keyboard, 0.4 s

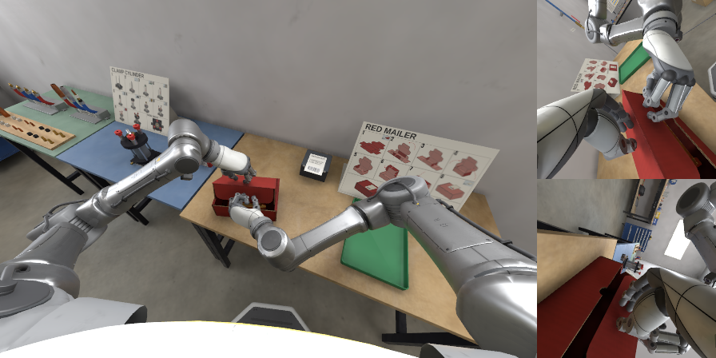R -69 537 361, 10 35 93, -99 0 10, 19, tips 16 33 134, 26 69 136, 7 67 134, -11 43 71. L -95 496 418, 3 95 31, -99 0 10, 18, tips 16 -32 134, 25 -66 135, 7 -69 135, -11 -43 71. Base. Head 6 50. Camera 670, 0 77 64, 100 0 0

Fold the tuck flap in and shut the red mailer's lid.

R> a2 f23 s19 z2 middle -1 2 1 L> a2 f25 s13 z5 index 1 -2 0
